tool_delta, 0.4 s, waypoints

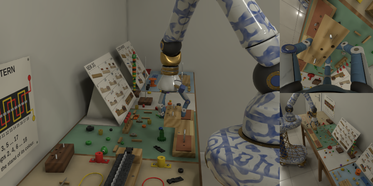R 108 379 1060, 0 100 0, -99 0 16, 59, tips 0 -48 147, 25 21 145, -25 21 145. Base. Camera 503, 0 27 96, 100 1 0

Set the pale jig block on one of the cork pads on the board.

R532456520501499500485t500518496i495489497m505488497 B500500500
